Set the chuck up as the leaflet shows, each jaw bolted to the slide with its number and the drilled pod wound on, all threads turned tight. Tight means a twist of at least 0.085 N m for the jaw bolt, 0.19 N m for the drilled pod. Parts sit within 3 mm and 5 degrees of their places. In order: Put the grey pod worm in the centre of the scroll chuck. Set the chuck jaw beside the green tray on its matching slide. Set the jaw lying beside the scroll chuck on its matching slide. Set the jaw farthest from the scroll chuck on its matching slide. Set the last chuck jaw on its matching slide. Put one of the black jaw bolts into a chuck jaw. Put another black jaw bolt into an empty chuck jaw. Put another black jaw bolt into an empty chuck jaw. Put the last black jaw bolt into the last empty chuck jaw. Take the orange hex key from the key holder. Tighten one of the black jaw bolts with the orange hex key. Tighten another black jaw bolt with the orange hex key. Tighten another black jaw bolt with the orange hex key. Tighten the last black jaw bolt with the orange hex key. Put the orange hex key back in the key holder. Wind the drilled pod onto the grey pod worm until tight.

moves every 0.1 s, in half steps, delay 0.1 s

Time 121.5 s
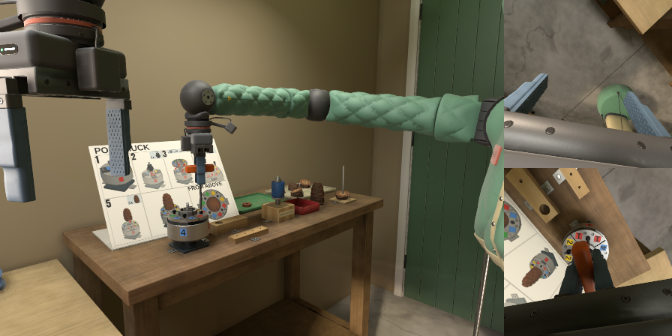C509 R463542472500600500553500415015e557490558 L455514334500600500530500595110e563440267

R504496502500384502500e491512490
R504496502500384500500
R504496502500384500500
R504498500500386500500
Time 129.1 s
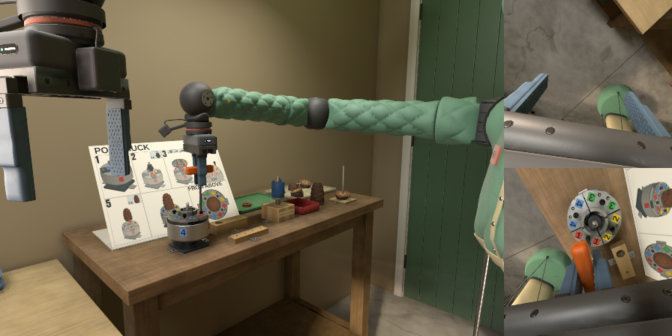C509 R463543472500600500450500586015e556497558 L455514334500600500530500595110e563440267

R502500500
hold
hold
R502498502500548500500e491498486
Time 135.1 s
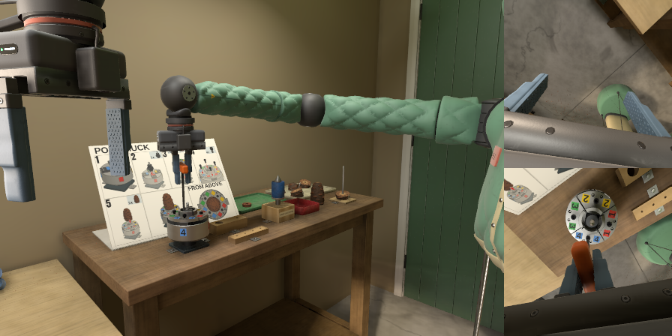C509 R453540463500600500582500557015e549494547 L455515334500600500530500595110e563440267

R504506502500394500500
R504510500500432500500
R502508502
R502508502500502500500
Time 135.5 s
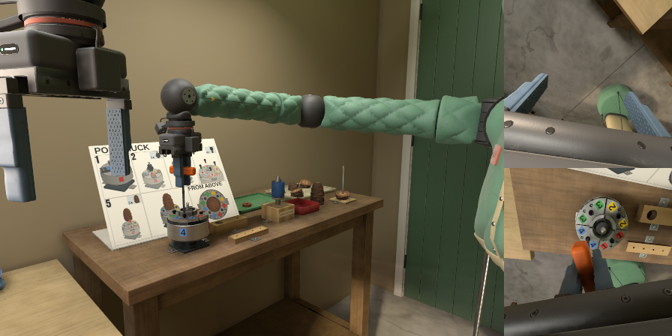C509 R453542463500600500545500589015e549495547 L455515334500600500530500595110e563440267

R504506502500516500500
R504506502500528500500
R502506502500536500500
R502506502500528500500
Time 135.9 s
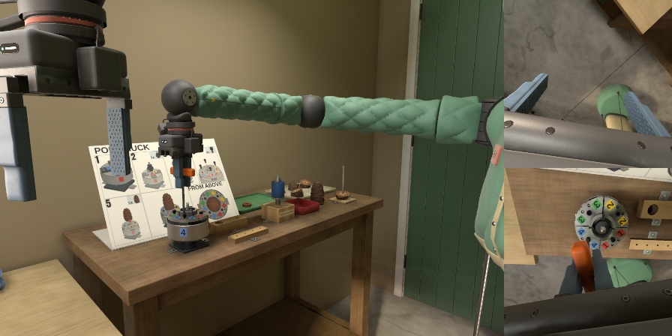C509 R453542463499600500556500583015e549495547 L455514334500600500530500595110e563440267

hold
hold
hold
R502492502
R502478502500494500500
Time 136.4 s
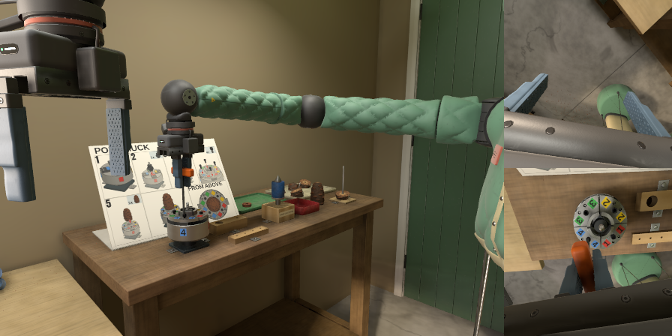C509 R453542463500600500563500578015e549495547 L455515334500600500530500595110e562440267

R504462502500456500500
R506456502500414500500
R506468502500390500500
R504486502500386500500
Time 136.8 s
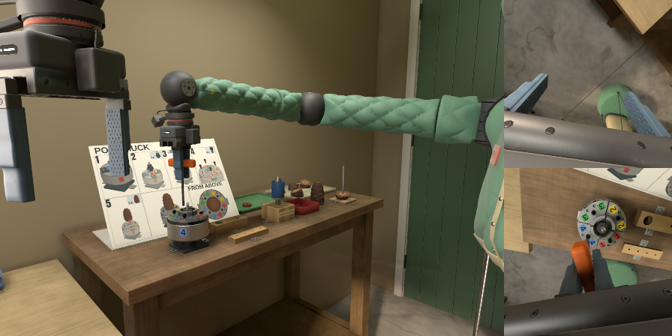C509 R453536463500600500528500596015e549493547 L455515334500600500530500595110e563440267

R502496502500386500500
R500498502500390500500
R502498502500432500500
R504496500500474502500
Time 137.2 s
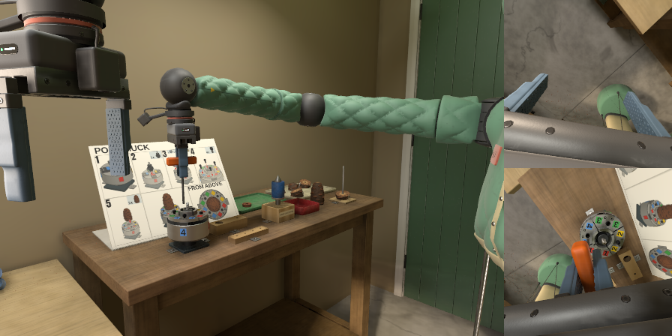C509 R453536463500600500450500587015e549494547 L455515334500600500530500595110e563440267

hold
hold
R504508502500500498500
R502520502
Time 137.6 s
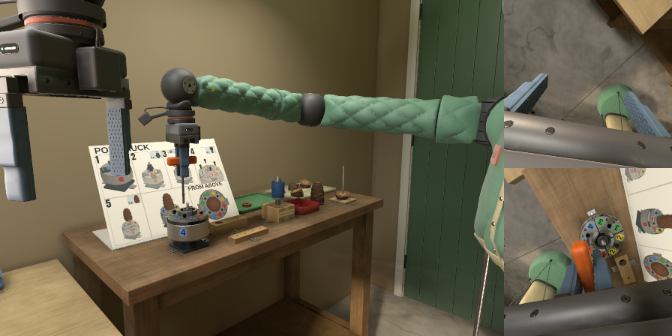C509 R453536463499600500449500586015e549493547 L455514334500600500530500595110e563440267

R502528502
R502524502
R504518502
R504510502
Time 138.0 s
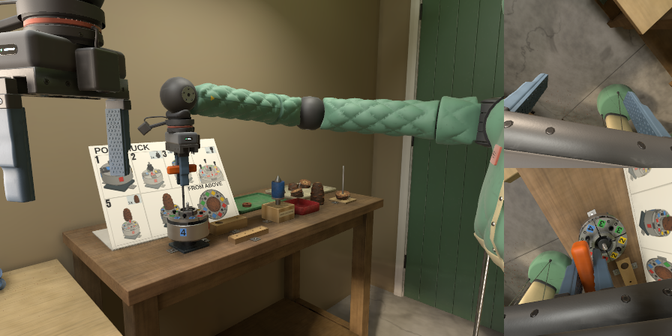C509 R453541463500600500449500586015e549496547 L455515334500600500530500595110e563440267

R504506500500506500500
R504504500500512500500
R504502500500524502500
R502502502500534500500
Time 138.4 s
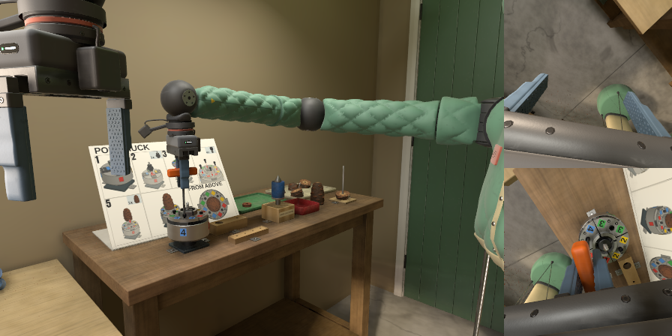C509 R453543463500600500454500589015e549497547 L455514334500600500530500595110e563440267

R502502502500538500500
R502502502500540500500
R502502502500540500500
R502502502500540500500e491502484
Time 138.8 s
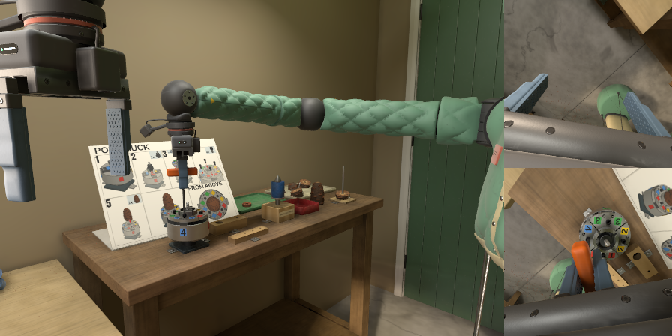C509 R453543463500600500479500598015e549497547 L455515334500600500530500595110e563440267

R504502502500540502500
R504502502500540502500
R502502502500540500500
R502502502500540500500
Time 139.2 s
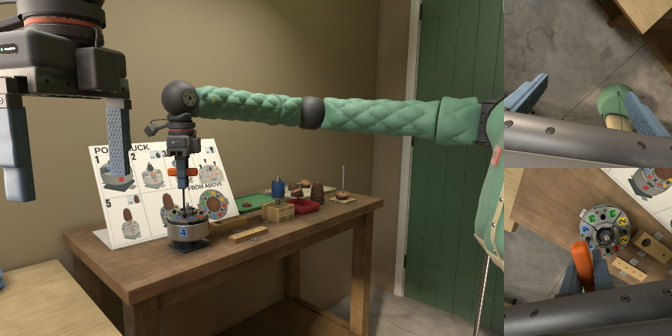C509 R453543463500600500507500600015e549496547 L455514334500600500530500595110e563440267

R502502500500540500500
R502502502500540500500
R502502502500538500500
R504502502500540502500
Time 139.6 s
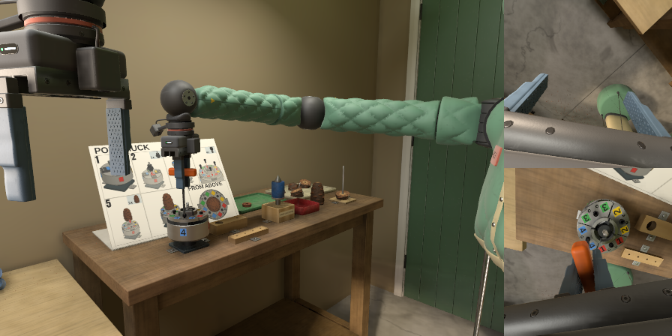C509 R453543463501600500537500593015e549496547 L455514334500600500530500595110e563440267

R504502502500540502500
R502504502500536500500
R502504502500524500500
hold
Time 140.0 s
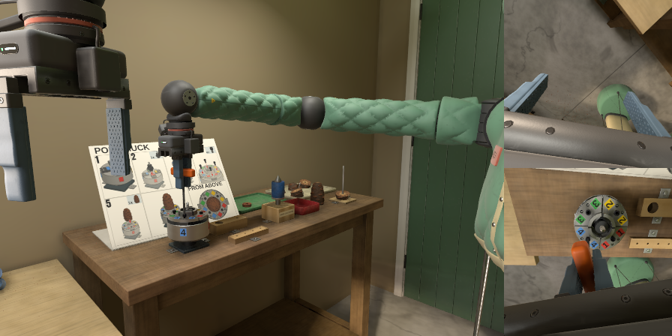C509 R453543463500600500557500582015e549496547 L455514334500600500530500595110e563440267

hold
hold
R502490502
R502474502500492500500
R502460500500456500500
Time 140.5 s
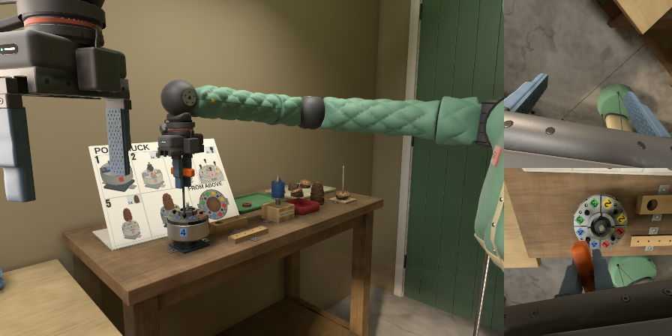C509 R453542463500600500558500581015e549496547 L455515334500600500530500595110e563440267

R504456500500414500500
R506470502500392500500
R504486502500386500500
R502498502500386500500
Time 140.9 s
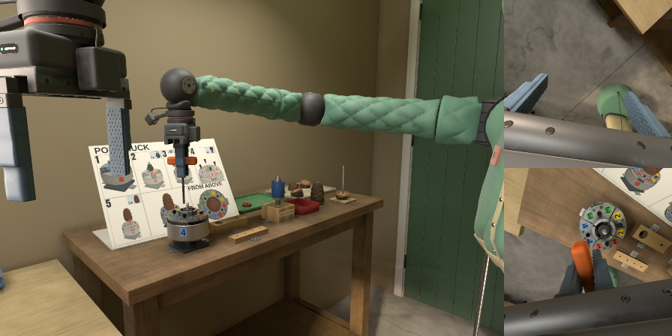C509 R454535463500600500491500600015e549493547 L455514334500600500530500595110e563440267

R502498502500394500500
R502496502500430500500
hold
hold
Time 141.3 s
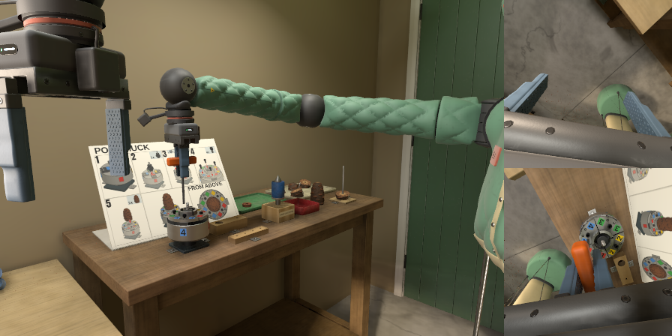C509 R453536463500600500444500583015e549494546 L455515334500600500530500595110e563440267

hold
R504510502
R504522502
R502526502500498500500
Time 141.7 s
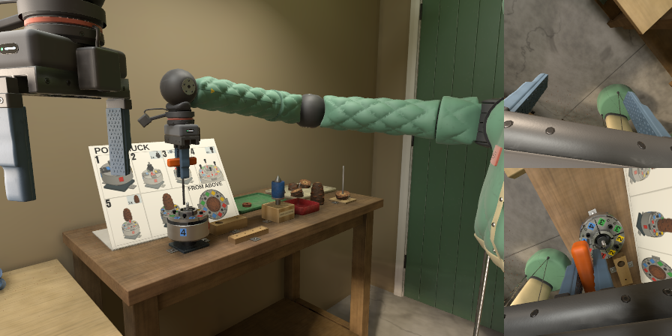C509 R454537463500600500444500583015e549494546 L455514334500600500530500595110e563440267

R502524502
R504518502
R504512502498502502500
R504504500498506502500
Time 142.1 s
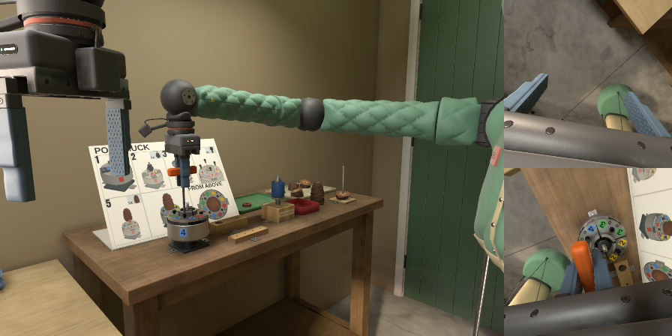C509 R453542464500600500444500583015e549497547 L455515334500600500530500595110e563440267

R504504500500512500500
R502502500500524500500
R502500502500534500500
R502498502500538500500e491498484
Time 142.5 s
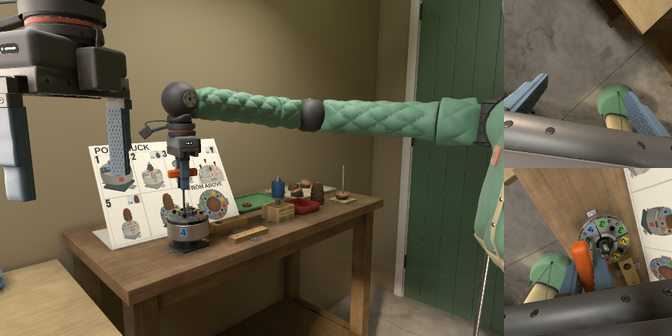C509 R453543463500600500454500589015e549498547 L455514334500600500530500595110e563440267

R502498502500538500500
R502498502500540500500
R502498502500540500500
R504498502500538500500
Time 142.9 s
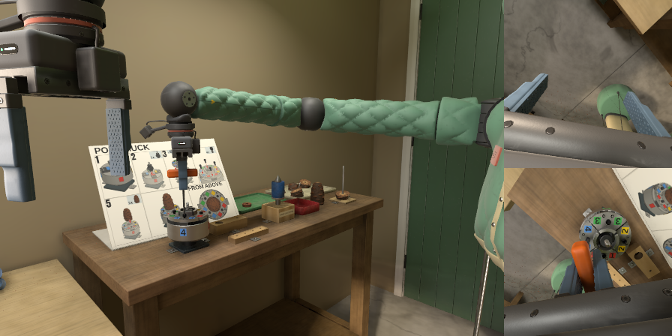C509 R453543463500600500484500599015e549497547 L455515334500600500530500595110e563440267

R504498502500538502500
R504498502500538502500
R502498502500538500500
R502498502500538500500
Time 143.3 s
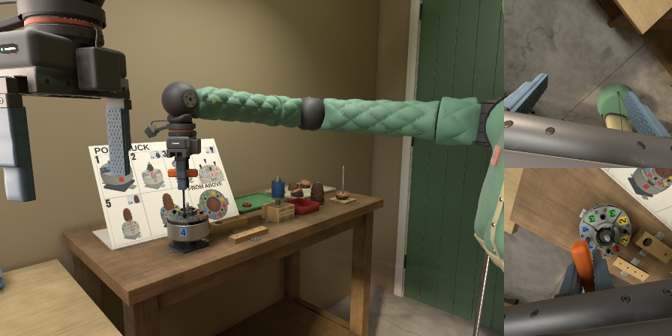C509 R453543463500600500512501599015e549497547 L455514334500600500530500595110e563440267

R502498502500540500500
R502498502500538500500
R502498502500538500500
R504498500502538500500
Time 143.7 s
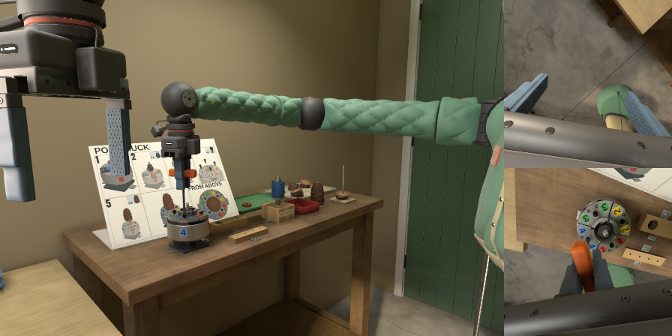C509 R453543463500600499536501593015e549497547 L455514334500600500530500595110e563440267

R504500502502536500500
R504500502500524500500
hold
hold
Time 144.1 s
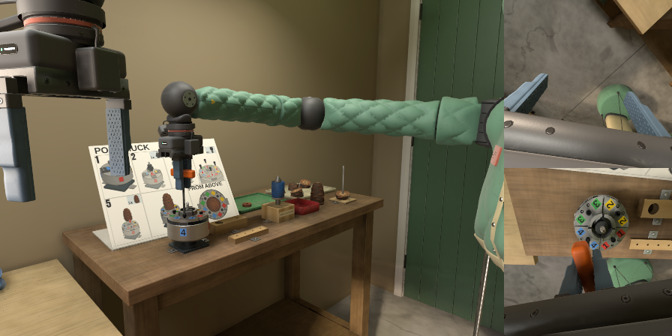C509 R453543463500600500554500584015e549497547 L455514334500600500530500595110e563440267

R502498500500544500500
R502496500500590500500
R502496500500612500500
R502496502500612500500
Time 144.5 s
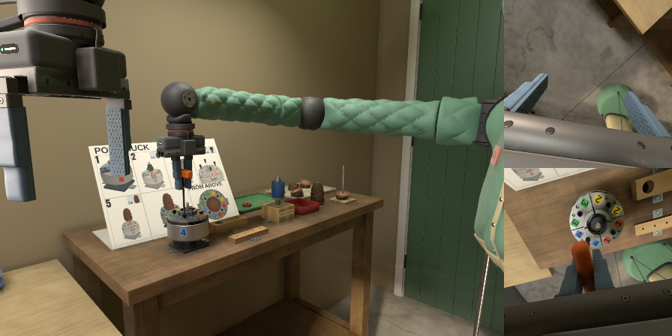C509 R453543463500600500588500548015e549496547 L455515334500600500530500595110e563440267

R504496502500614500500
R504496502500616502500
R504496502500614500500
R502496502500616500500
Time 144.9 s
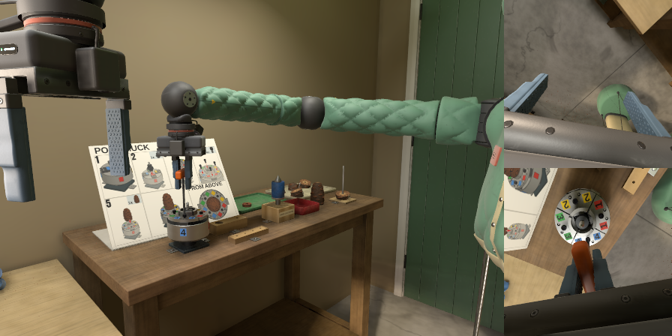C509 R453543463500600500595500470015e549496547 L455514334500600500530500595110e563440267

R502496500500614500500
R502496500502614500500e491496482
R502496502500614500500
R504496502500616500500
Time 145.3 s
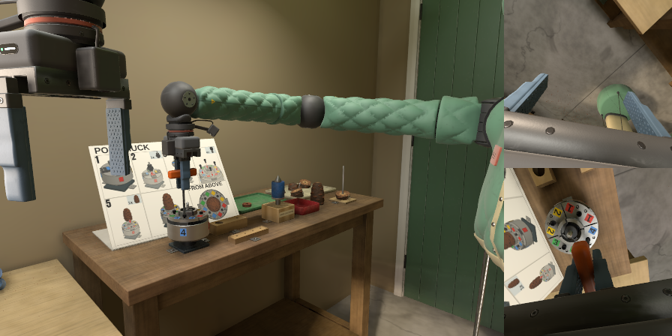C509 R453543463500600500544500410015e549494547 L455514334500600500530500595110e563440267

R504496502500614500500
R504496502500614500500
R504496502500614500500
R504496502500614500500
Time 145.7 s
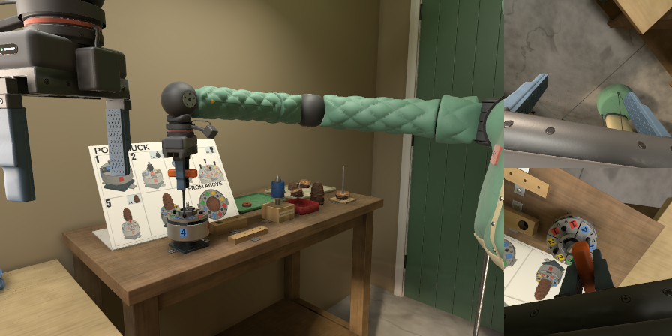C509 R453544463500600500474500403015e549494547 L455515334500600500530500595110e563440267

R504496500500614500500
R502496502500612498500e491498482
R502496502500612498500
R504496502500616500500
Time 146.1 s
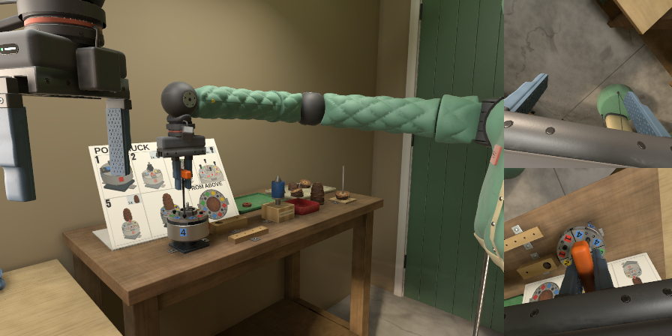C509 R453544463500600500412500452015e550492547 L455514334500600500530500595110e563440267

R504496500500606502500
R504490502500568500500
R502484502498516498500
R502484502500456500500
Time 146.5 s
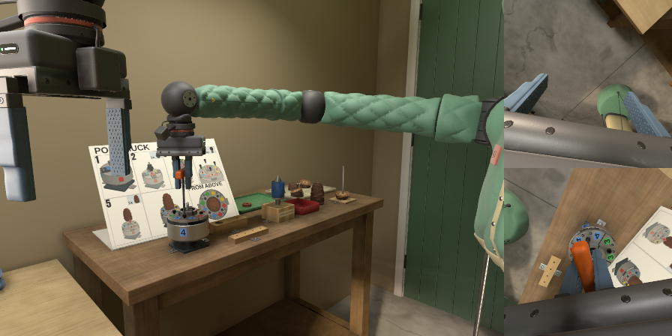C509 R453543463500600500400500509015e550491547 L455514334500600500530500595110e563440267

R504492500500412500500
R504496500500390500500
R502498502500386500500
R502498502500388502500
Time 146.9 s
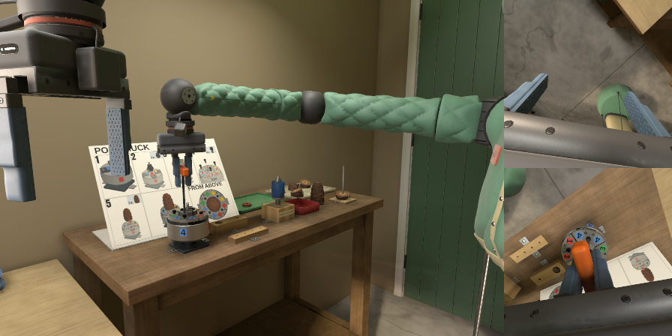C509 R453542463500600500414500450015e549491547 L455514334500600500530500595110e563440267

R502498502498388502500
R504496502500386500500
R504496502500386500500
R504496500500386500500
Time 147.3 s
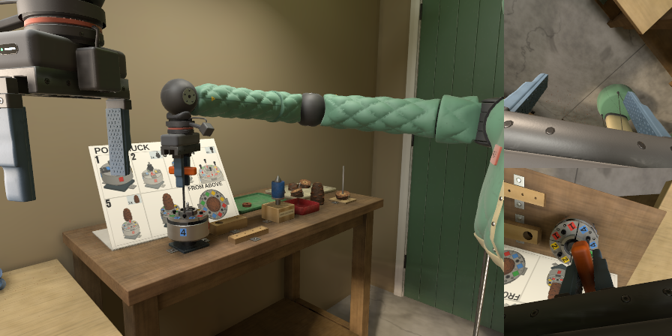C509 R453542463500600500476500403015e549493547 L455514334500600500530500595110e563440267

R502496500500386500500
R502496500500384500500
R502496502498386500500e491504484
R504496502498386500500
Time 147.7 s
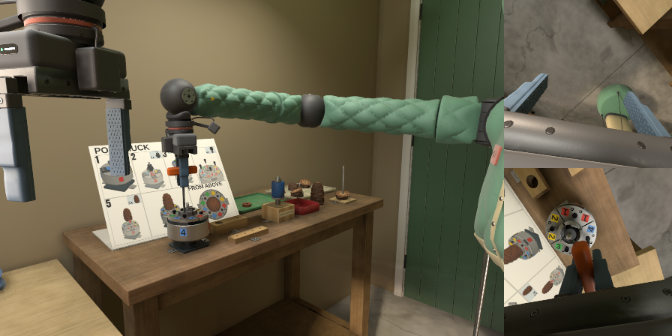C509 R453542463500600500554500416015e549494547 L455515334500600500530500595110e563440267

R504494502500384502500
R504496502500386502500
R502498502500386500500
R502498500500384500500
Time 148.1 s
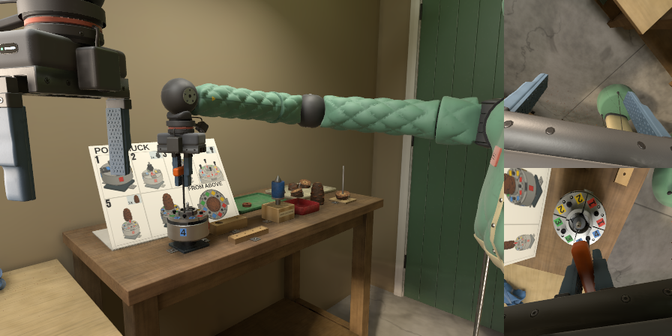C509 R453542463500600500598500482015e549494547 L455514334500600500530500595110e563441267

R504496500500386500500
R504496502500386500500
R504496502500386500500
R502498502500386500500
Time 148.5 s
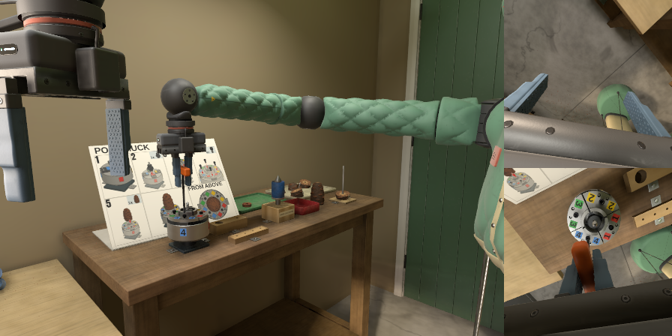C509 R453542463500600500581500559015e549496547 L455515334500600500530500595110e563441267

R502498502500384500500
R502498502500386500500
R504496500500386500500
R504496500500386500500
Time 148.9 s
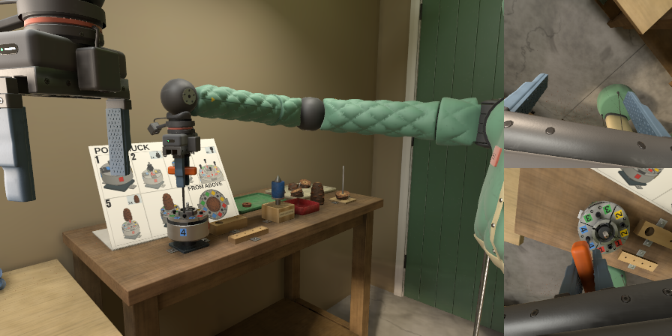C509 R453542463500600500511500599015e549497547 L455515334500600500530500595110e563441267

R504496502500388500500
R502500502500424500500
R502508502500482500500
R504510502500514500500
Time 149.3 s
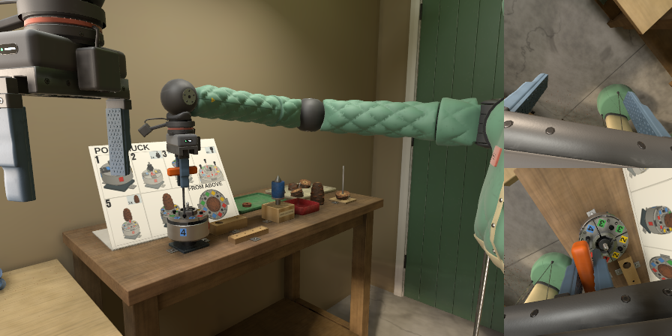C509 R453542463500600500451500587015e549498547 L455514334500600500530500595110e563441267

R504504502
hold
hold
R502498502500548500500
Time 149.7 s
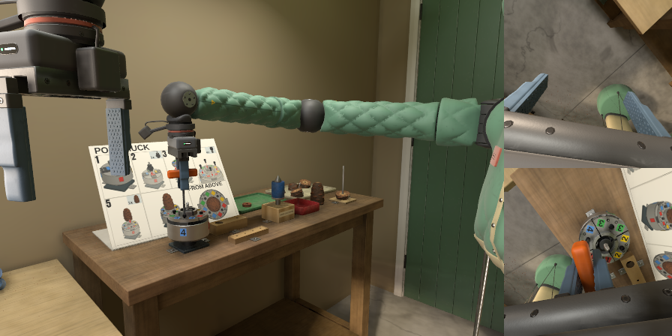C509 R453544463500600500457500590015e549498547 L455514334500600500530500595110e563441267

R502496502500594500500e491500484
R504496502500616500500
R504496502500616502500
R504496502500618500500
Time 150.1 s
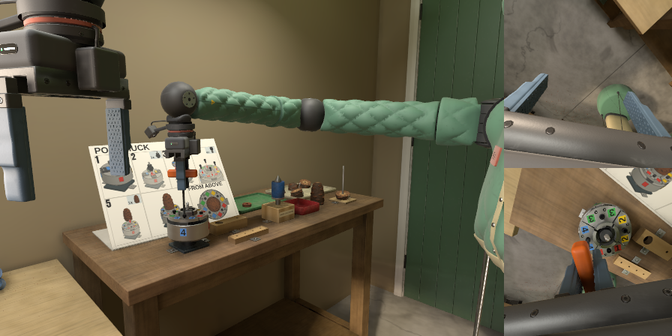C509 R453544463500600500518500598015e549498547 L455515334500600500530500595110e563440267

R502496502500618500500
R502496500500618500500
R502496500500616500500
R504496502500616500500
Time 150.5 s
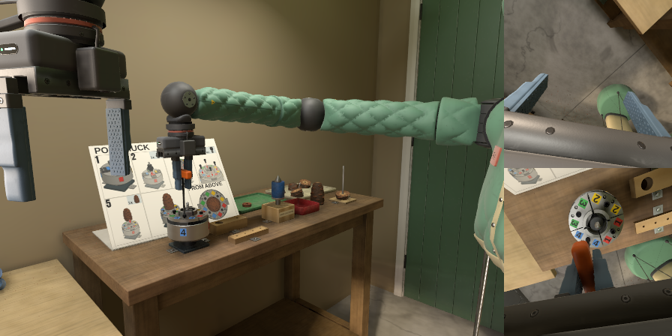C509 R453544463500600500585500552015e549497547 L455514334500600500530500595110e563441267

R504496502500618500500
R504496502500618500500
R502496502500620500500e493496486
R502496502500618500500
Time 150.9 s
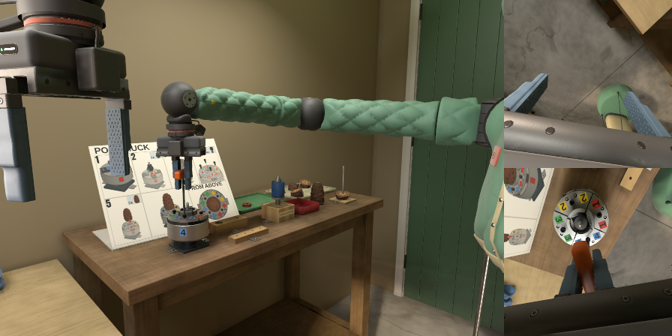C509 R453544463500600500596500471015e549497547 L455515334500600500530500595110e563441267

R502496502500616500500
R504496500502618500500
R504498500500618500500
R504498502500614500500
